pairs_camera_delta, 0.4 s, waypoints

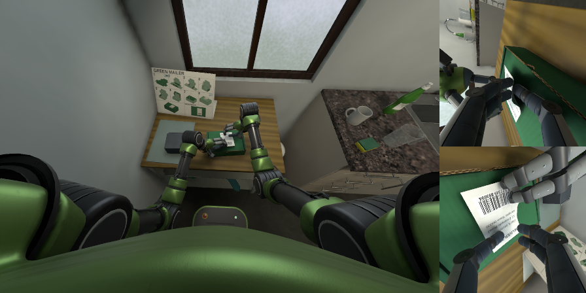R 50 -79 895, -64 29 72, -76 -38 -52, 22, tips 0 -23 147, 12 16 146, -12 16 146. L 23 -13 868, 82 -6 56, -44 56 70, 0, tips 0 8 146, 12 -8 147, -12 -7 147. Base. Camera 864, 0 -47 -88

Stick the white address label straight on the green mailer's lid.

R: position x=+7 y=+14 z=+8 rotation rx=+0.1 ry=-1.8 rz=+0.7 grip=-6 thumb thumb_x=+0 thumb_y=+6 thumb_z=-2 index index_x=+0 index_y=+0 index_z=+0 middle middle_x=+0 middle_y=+0 middle_z=+0 | L: position x=+1 y=+0 z=+0 rotation rx=+0.0 ry=-0.1 rz=+0.0 thumb thumb_x=+0 thumb_y=-3 thumb_z=-1 index index_x=+0 index_y=+2 index_z=-1 middle middle_x=+0 middle_y=+1 middle_z=+0 | base forward=+0 left=+0 turn_left=+0.0
